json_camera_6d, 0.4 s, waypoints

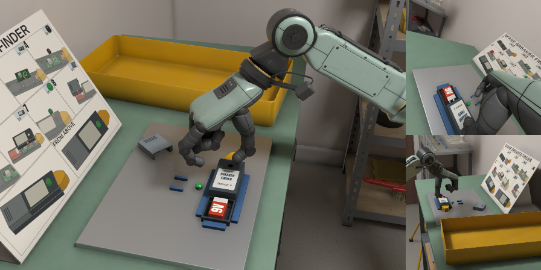R 26 50 863, -2 84 55, -96 13 -24, 33, tips 21 19 138, 21 90 133, 8 52 90, -13 48 79. Camera 600, 0 -83 -56
{"arm": {"position": [0.026, 0.050, 0.863], "rotation": [0.269, 0.533, -0.802, -0.963, 0.132, -0.235], "gripper": 0.033, "thumb": [0.021, 0.019, 0.138], "index": [0.021, 0.090, 0.133], "middle": [0.008, 0.052, 0.090], "ring": [-0.013, 0.048, 0.079]}}

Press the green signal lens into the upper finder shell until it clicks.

{"arm": {"position": [0.014, 0.049, 0.860], "rotation": [0.574, 0.453, -0.682, -0.818, 0.288, -0.498], "gripper": 0.015, "thumb": [0.022, 0.032, 0.129], "index": [0.023, 0.079, 0.131], "middle": [0.008, 0.052, 0.090], "ring": [-0.013, 0.049, 0.079]}}
